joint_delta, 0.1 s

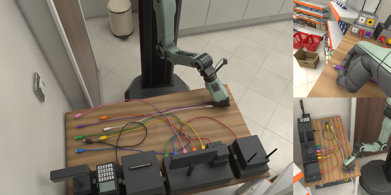R joints -28 0 126 5 -83 31, 485 283 -3, -5 41 -91, 99 12 0, 0, tips 23 43 127, 25 67 130, 8 53 81, -13 49 72. Torso joints 573. Base. Camera 1149 -178 1108, -55 4 -84, 9 100 -2

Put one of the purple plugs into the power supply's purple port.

R492510519480474525501t500509497i501492497m500500497r500501498 B500500500
